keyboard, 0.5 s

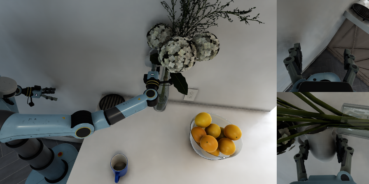R 106 453 677, 14 -23 96, 20 96 20, 70. L -572 804 732, 77 54 34, 52 -21 -83, 104. Camera 819, 2 72 70, 100 -3 0

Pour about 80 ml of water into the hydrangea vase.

R> a1 f7 k2 l6 x15
